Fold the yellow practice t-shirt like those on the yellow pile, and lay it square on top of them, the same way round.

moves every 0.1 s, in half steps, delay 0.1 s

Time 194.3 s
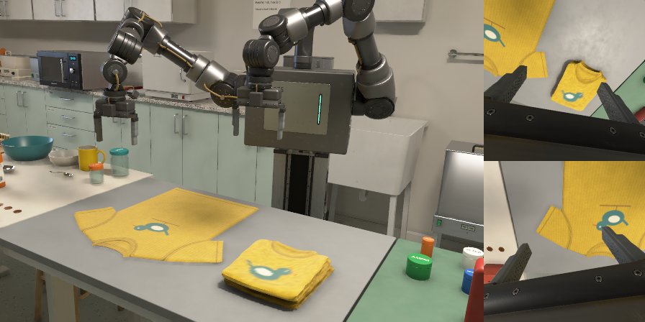C516 R406584584500600500596500473110e410496644 L513567542500600500596500473110e574474568

hold
R500494500 L500494500
R500482500e500482500 L500482500e500482500
R500464500e500464500 L500464500e500464500
R501446502e500448500 L501448502e501448502
R503438501e503444501 L503438501e502446503
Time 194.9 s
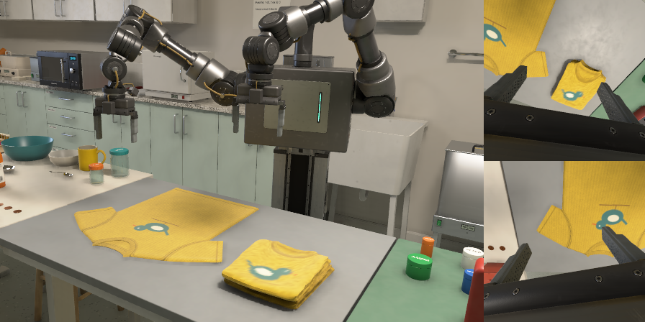C516 R406581584500600500596500473110e410493644 L513564541500600500596500473110e574471568

R503440501e503446501 L503440501e502448503
R502450499e500450500 L500448500e500452500
R500454500e500452500 L500454500e499454498
R500458500e497454499 L499458498e499454498
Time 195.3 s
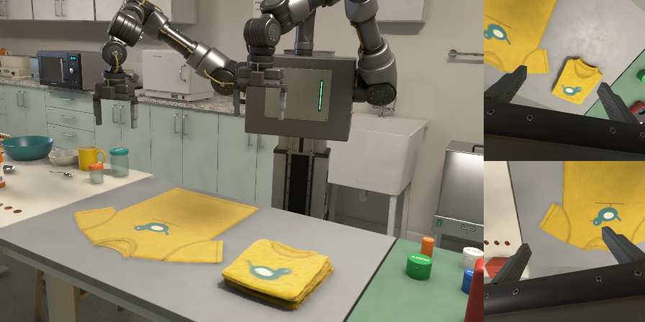C516 R406570584500600500596500473110e411483644 L513553542500600500596500473110e574462569

R500468500e496462498 L500468500e497460495
hold
R500496500
hold
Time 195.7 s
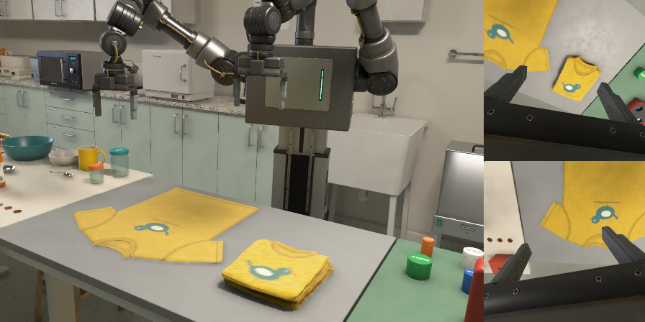C516 R406564584500600500596500473110e410476643 L513547542500600500596500473110e574454568

hold
hold
hold
B500500496
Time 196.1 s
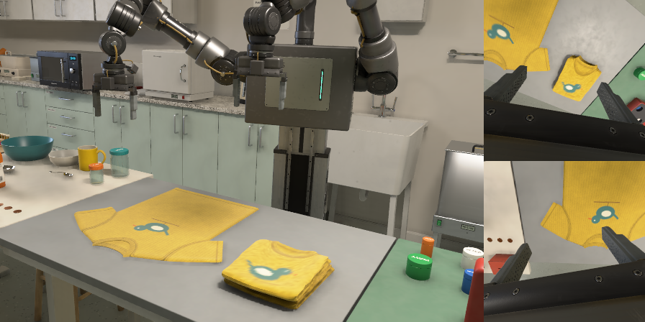C516 R406564584500600500596500473110e410476643 L513547542500600500596500473110e574454568

B500500489
B500500479
R499500503 L498500501 B500500468
B500500458
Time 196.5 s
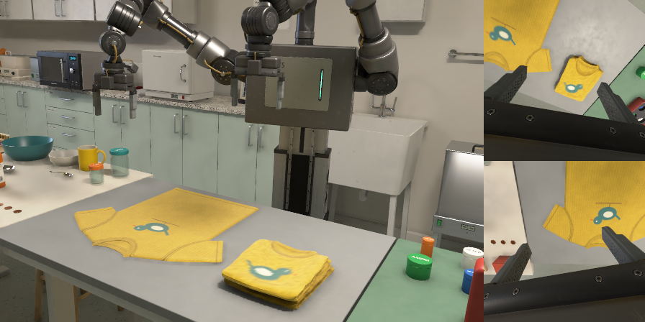C516 R404564590500600500595500469110e410476651 L509547543500600500595500469110e570454567

R499500505 B500500450
B500500442
B500500435
L499498503 B500500429
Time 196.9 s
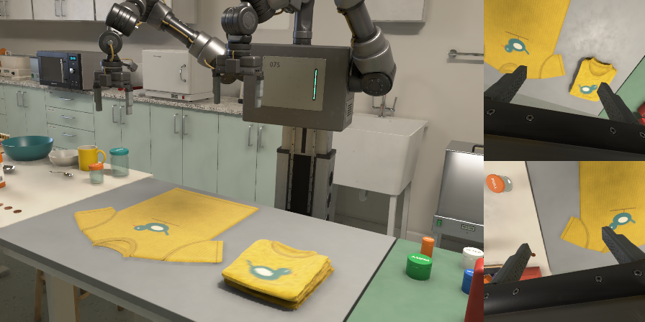C516 R397564614500600500589500455110e413476675 L494547552500600500589500455110e557455566

R499498503 B500500424
B500500418
B500500415
R501500502 L501500502 B500500414
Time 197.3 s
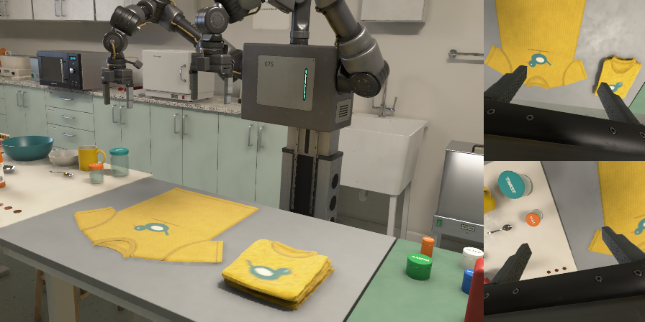C516 R393564644500600500579500439110e419476698 L477547565500600500580500439110e543455568

B500500413
B500500414
B500500416
B500500418
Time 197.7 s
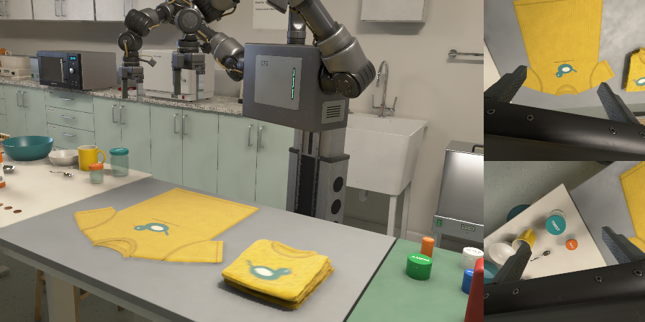C516 R399564689500600500560500420110e441476738 L458547590500600500560500420110e520455575

B500500423
B500500427
B500500434
R501498497 B500500441
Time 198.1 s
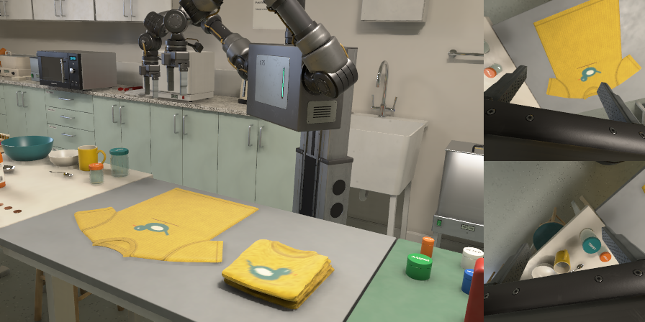C516 R410564719500600500543500410110e457476755 L449547611500600500543500410110e509455582

B500500450
R500498496 L500500496 B500500457
B500500467
B500500477
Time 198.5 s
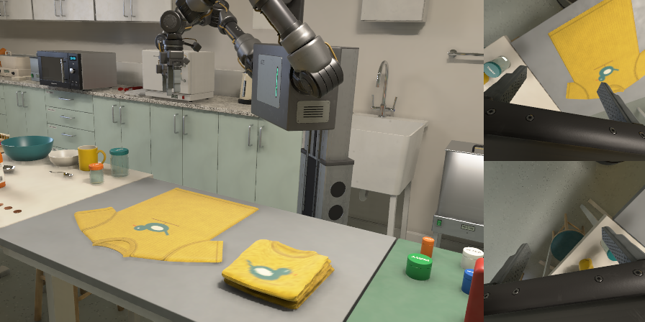C516 R422564740500600500529500404110e474476769 L444547627500600500529500404110e500455590

R498500497 B500500487
L500500496
hold
hold
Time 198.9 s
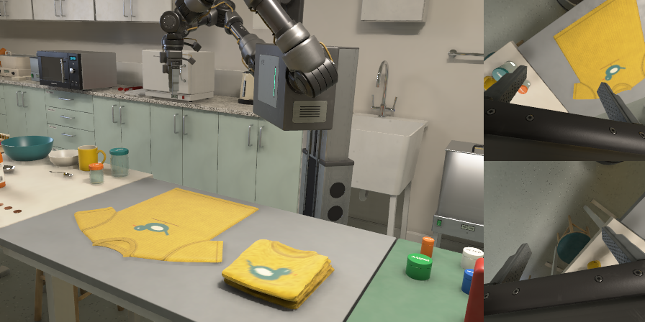C516 R426564746500600500525500403110e480476772 L443547632500600500525500403110e497455593

hold
hold
hold
B509500500
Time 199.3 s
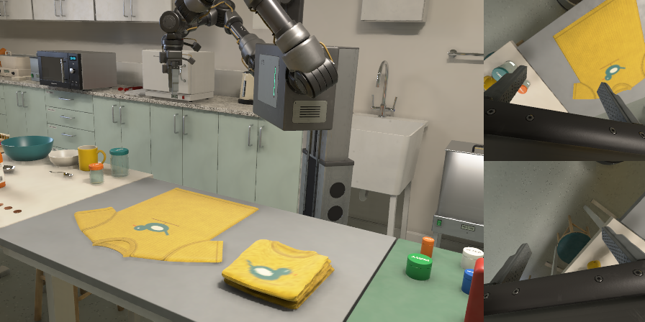C516 R426564746500600500525500403110e480476772 L443547632500600500525500403110e497455593

B524500500
B539500500
B544500500
B541500500
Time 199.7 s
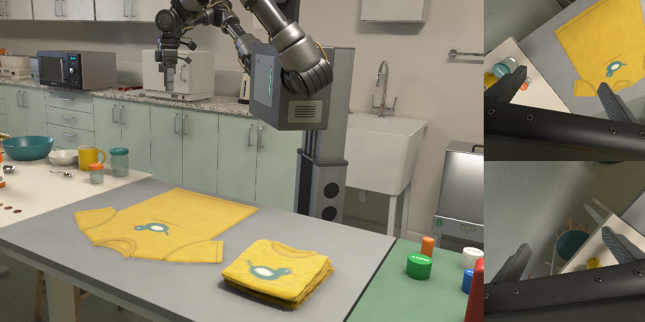C516 R420564744499600500525500403110e472476770 L437546630499600500525500403110e489454591

B529500500
hold
hold
hold
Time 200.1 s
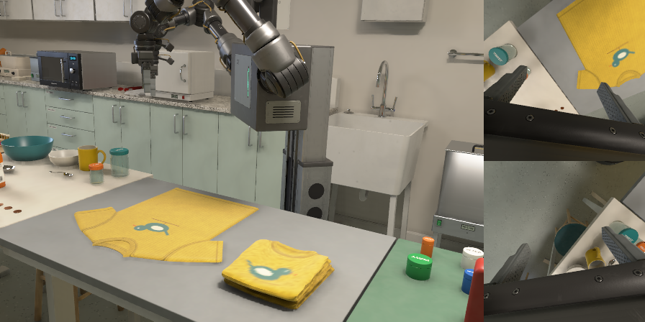C516 R405565740501600500525500403110e460476767 L422548626501600500525500403110e477455588

hold
hold
hold
hold
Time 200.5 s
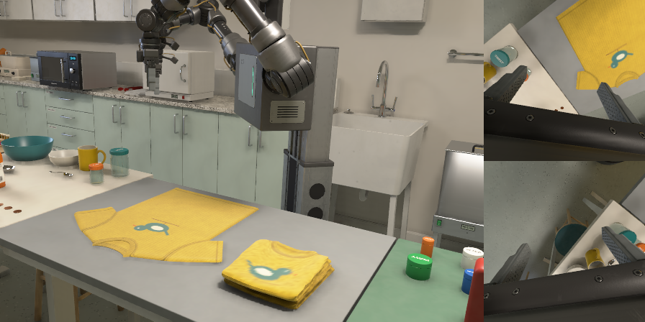C516 R407564741500600500525500403110e460476767 L424547627500600500525500403110e478454588

hold
hold
hold
hold
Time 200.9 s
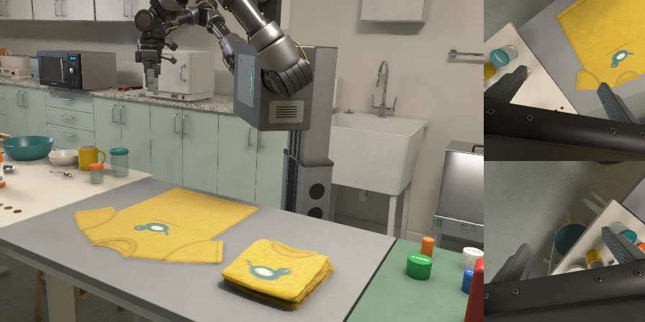C516 R407564741500600500525500403110e460476767 L425547627500600500525500403110e478455588

hold
L499500498500498500500
L497500499501492502500
L489500497504484502500
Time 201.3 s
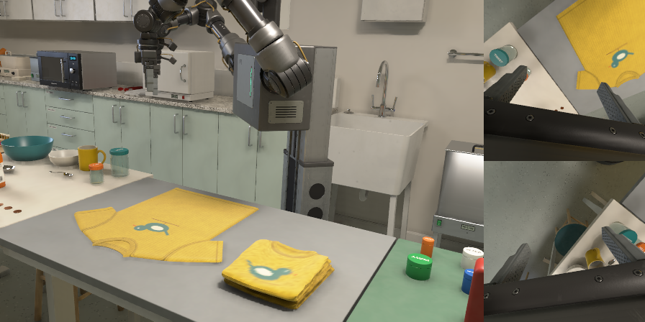C516 R407564741500600500525500403110e460476767 L424547627500600500525500403110e477455588

L478504494506472503500
L469506490510460501500
L461510486510448501500
L457512481513438502500
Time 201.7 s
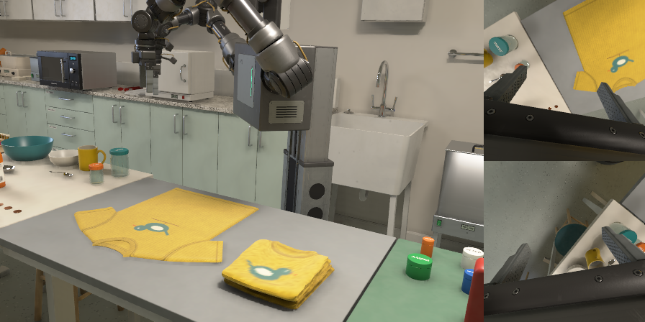C516 R407564741500600500525500403110e460476767 L420548626498600503540504409110e475456585

L450516474514428501500
L444520468516418500500
L436526459517408497500
L433534449519398496500
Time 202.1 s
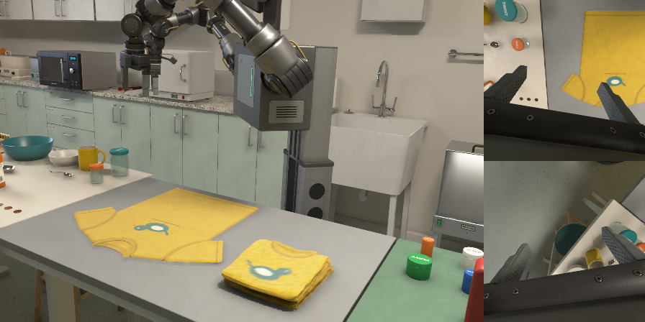C516 R407564741500600500525500403110e460476767 L411550622495599511576511436110e468462576

L433542437519392493500
L436550426519388489500
L439560415518382487500
L444568405516378484500
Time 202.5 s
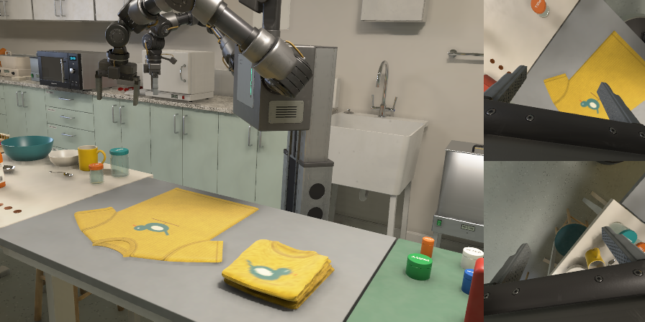C516 R407564741500600500525500403110e460476767 L399558611490598518599510501110e460473564

L451578397515374482500
L462586388514374480500e478578432
L472592382511376480500e484578433
L485596379509378481500e487578438
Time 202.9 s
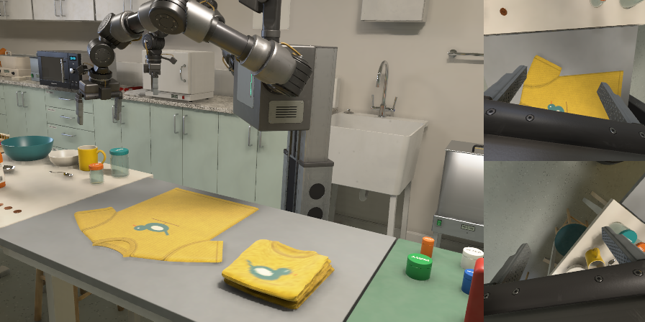C516 R407564741500600500525500403110e460476767 L389572592487597518568495574110e454488551

L495600378507380480500e491582438
L509600381502386480500
L518596385499392479500
L528592390498400480500
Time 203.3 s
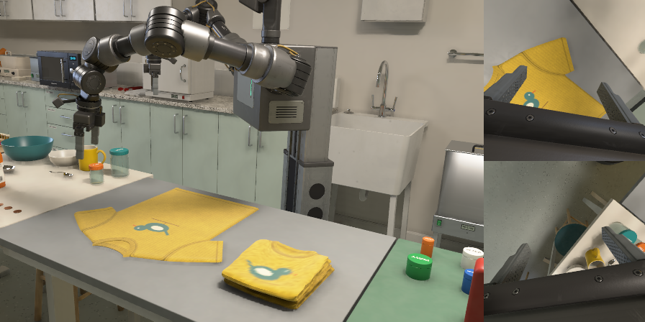C516 R407564741500600500525500403110e460476767 L388590569488598513496486599110e452503539

L533586399497408483500
L537578409494418485500
L537568420493430488500
L535556433494442490500
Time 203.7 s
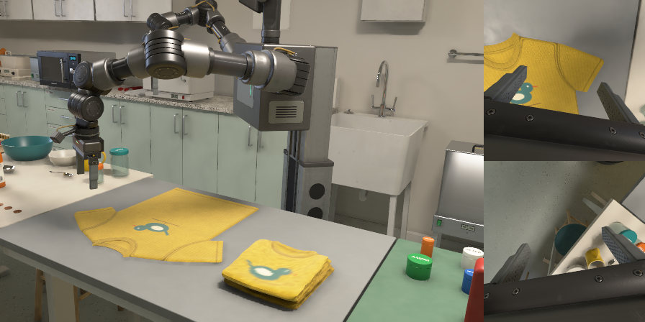C516 R407564741500600500525500403110e460476767 L393607550494600506438492578110e454516531

L530544448495454491500
L524530462496466493500
L515518477495480496500
L508508490
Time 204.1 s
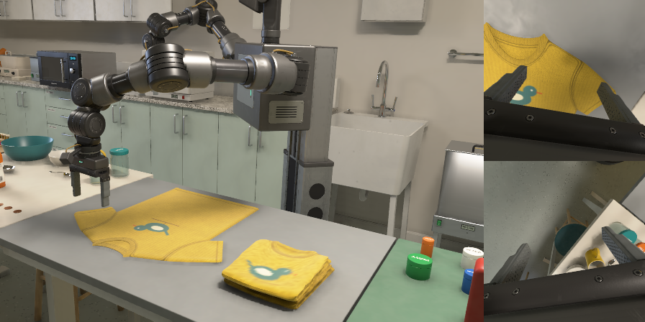C516 R407564740500600500525500403110e460476767 L399616539499600501416499554110e455522526

hold
hold
hold
L500500500
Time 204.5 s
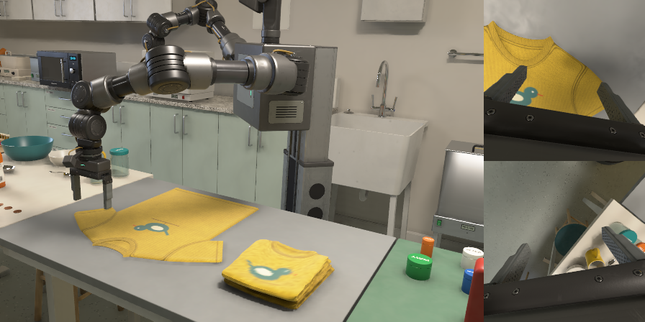C516 R407564741500600500525500403110e460476767 L400617538500600500414500551110e455523526

hold
R502502503
R504504507498498501500
R508510514496498500500
R513516518494498501500
R517524525491496501500
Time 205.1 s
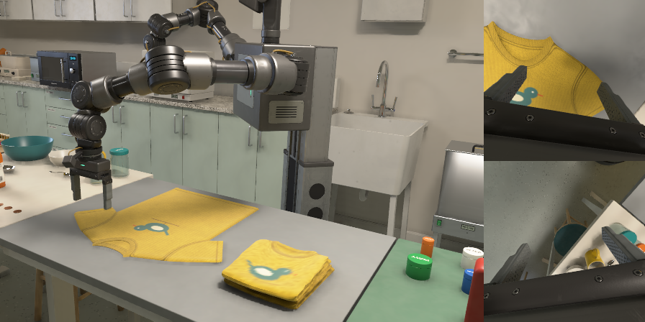C516 R408565742500600498526498403110e461477769 L400617538500600500414500551110e455523526

R522532526489494502500
R525540527487492501500e533544543
R528548520485488502500
R531558514482486501500
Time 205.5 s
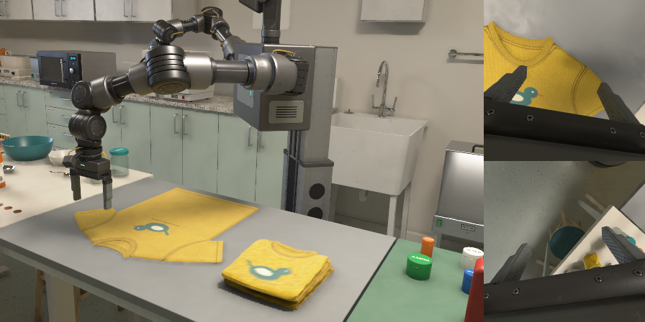C516 R412573747499599489531490405110e468486778 L400617538500600500414500551110e455523526

R534568503480482502500
R534578491476478503500
R533586474474474504500
R532594451471468506500e516618535
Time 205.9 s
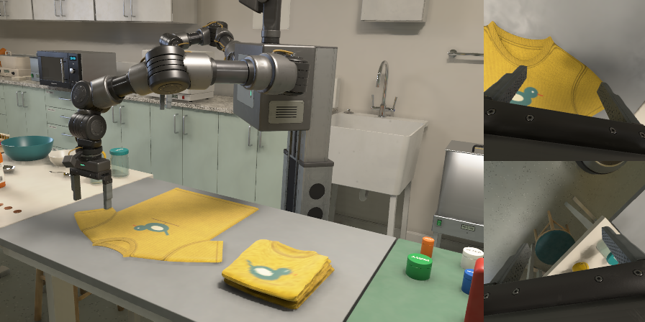C516 R418585747500597477542479412110e473498785 L400617538500600500414500551110e455523526

R529596427470464508500e504628523
R527594403468458509500e492640514
R525590381468450512500e480642498
R524582359465444516500e464642482
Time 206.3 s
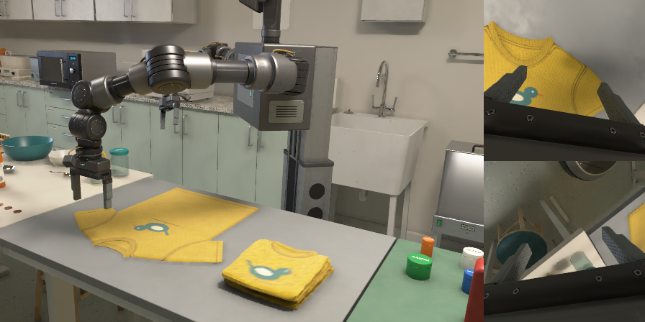C516 R424603733503591458563466430110e474522791 L400617538500600500414500551110e455523526

R522570336465438519500e446634464
R524554319465434523500e432624447
R527540305465428527500e416616429
R534524301465424532500e406602411
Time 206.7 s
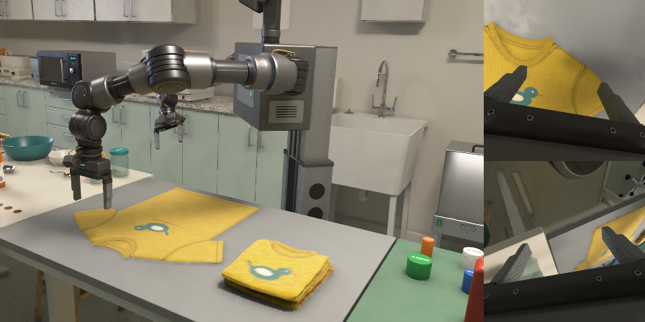C516 R428616702513580442589464471110e465548785 L400617538500600500414500551110e455523526

R542508299467418535500e394584395
R550494308469416539500e391564381
R560484318472414542500e389540370
R569478334474410546500e389518359
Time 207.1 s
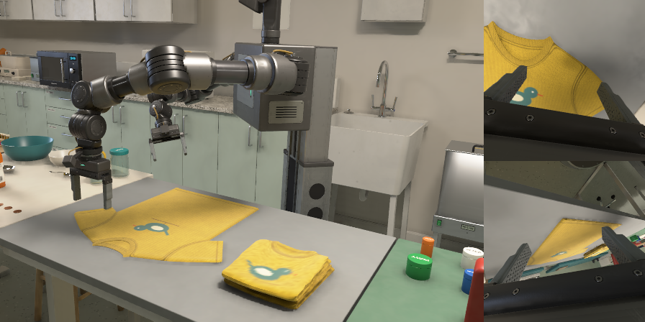C516 R436617664529572437595486528110e446565766 L400617538500600500414500551110e455523526

R574476354476410549500e393494354
R576478376478410550500e400472350
R576482397484410551500e411454348
R573488420487410552500e423440346
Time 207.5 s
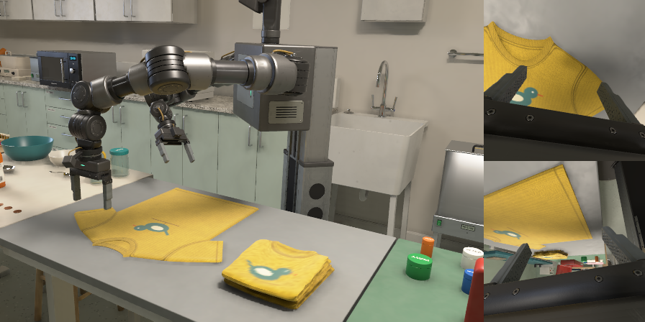C516 R450613637541574447562520576110e426565739 L400617538500600500414500551110e455523526

R565494441491412552500e437428349
R556502460493414551500e451418357
R542506477496418549500e465412365
R530510492500422547500e479410373
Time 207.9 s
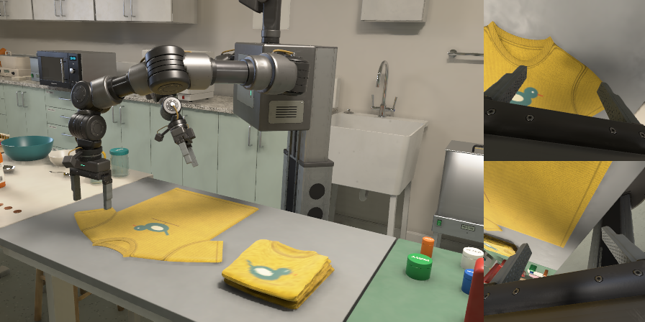C516 R462613627539585466501537593110e413553710 L400617538500600500414500551110e455523526

R515512503505428544500e490410381
R506514510505432541500e501412388
R495514515508438537500e507418405
R488512519509444534500e512426414
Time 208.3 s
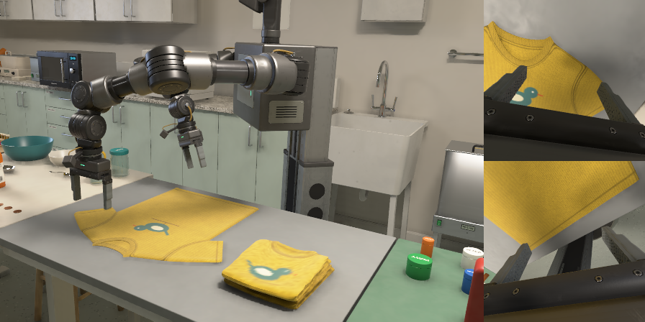C516 R465615627525595484449528582110e411536687 L400617538500600500414500551110e455523526

R482508520509452532500e516432425
R479506519509458527500e520442435
R478504518510464524500e519450445
R480502517509470520500e518460455
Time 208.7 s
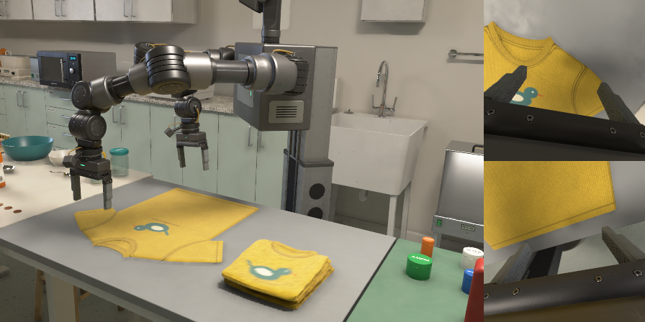C516 R461617631509599495423511562110e414523673 L400617538500600500414500551110e455523526

R482502513506478515500e518470464
R487500510506486510500e510480478
R491500505503492505500e508488486
hold
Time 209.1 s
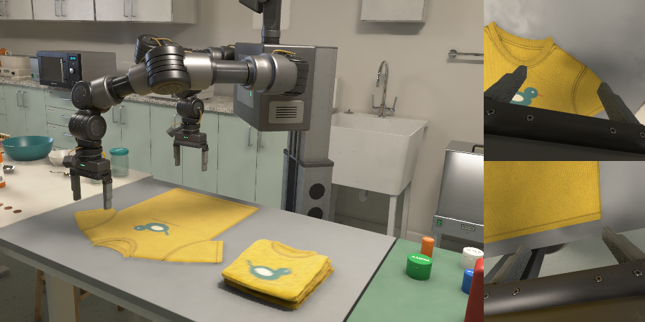C516 R458617633500600500414500551110e417517665 L400617538500600500414500551110e455523526

hold
hold
R502508499500500500494 L500508500500500500494
R502516499500500500482 L502516499500500500482
R503530501 L502530499
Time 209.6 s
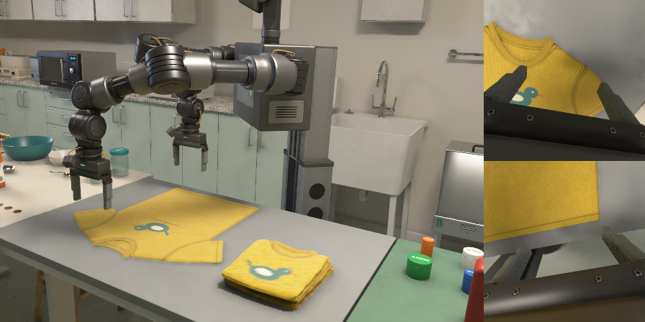C516 R458618633500600500414500551106e417517665 L400618538500600500414500551110e455523526

R503540501500500500486 L501540497500500500479
R504548500 L502548499
R502550499500500500486 L502550499500500500486
R502550499 L502552499
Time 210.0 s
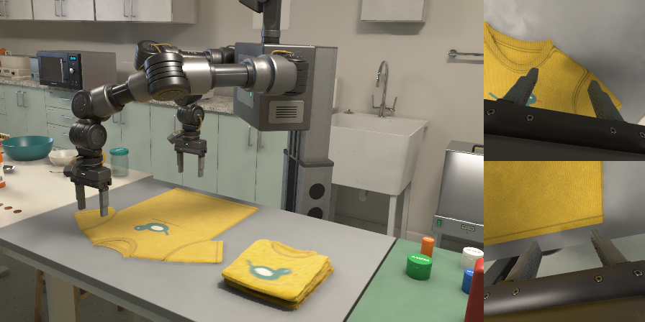C516 R458625633500600500414500551078e417524664 L400624537500600500414500551078e455528527

R502552499500500500487 L502552499500500500487
R503550498 L502550499
R502546499498500501494 L502546499501500502495
R502536499 L502538499
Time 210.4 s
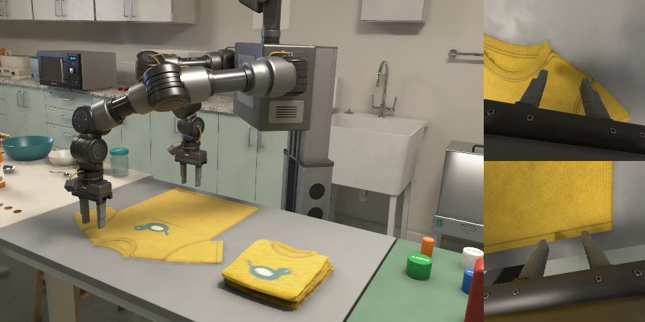C516 R459634633500600501414500550051e417533663 L401634537500600500414500551051e454535529

R503526501 L500528500
R501514502 L500514500500500500500
hold
R500500500
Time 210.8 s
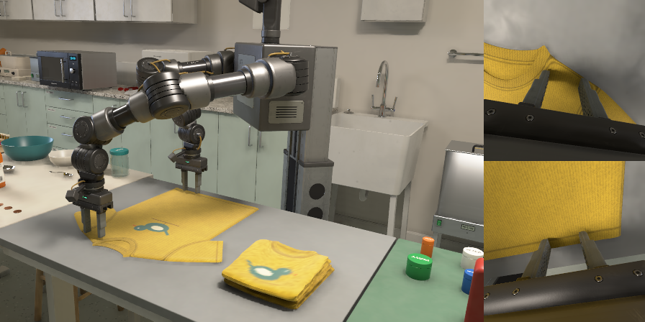C516 R459640633500600500414500550045e417538664 L401640537500600500414500551046e454539530

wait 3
R500500500
R500502500 L500502500
R500504500 L500504500
R500506500 L500506500
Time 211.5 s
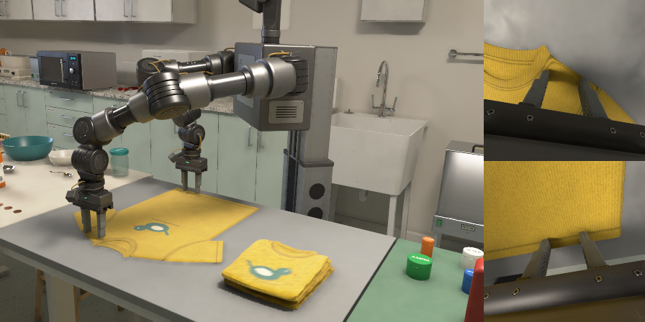C516 R459640633500600500414500550045e417538664 L401640537500600500414500551046e454539530

R500506500 L500506500
L500508500
R500504500 L500508500
R500506500 L500506500
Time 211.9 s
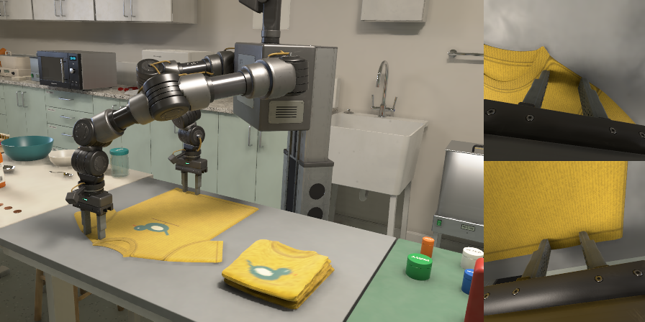C516 R459641633500600500414500550045e418539664 L401641537500600500414500551046e454540530

R500506500 L500506500
R500506500
R500506500
hold
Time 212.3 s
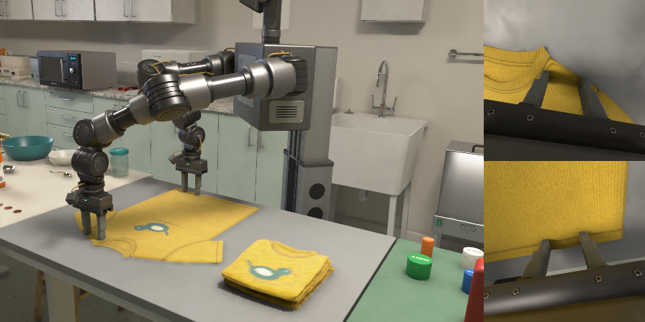C516 R459642633500600500414500550045e418540664 L401642537500600500414500551046e454541531

R500504500502500499496 L500508500500500500495
hold
R500504500500500500496 L500506500
hold
R498506501500500500495 L500506500500500500495
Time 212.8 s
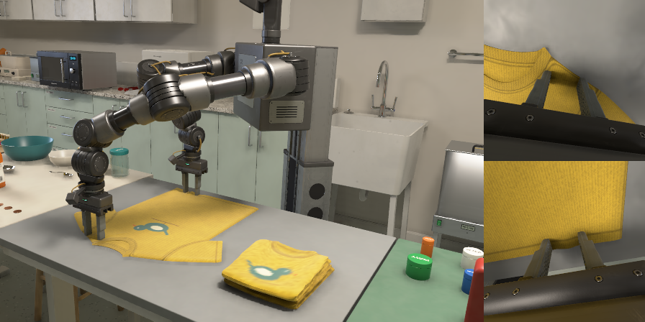C516 R459642633500600500414500550041e418540664 L401642537500600500414500551042e453541531

hold
R500504500
hold
R500504500500500500496 L500506500503500501496
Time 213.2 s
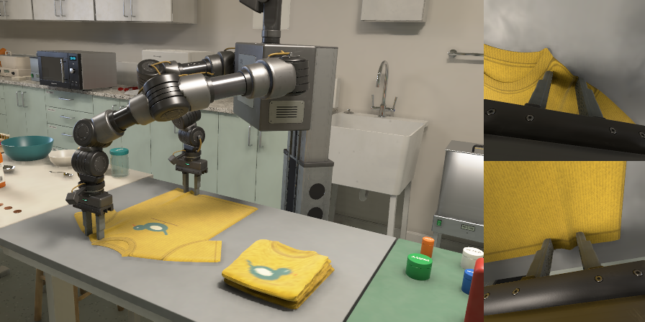C516 R459642633500600500414500550037e418540664 L401642537500600500414500551037e453541531

hold
R498506501500500500495 L500506500500500500496
hold
R498504501500500500496 L498506501500500500495
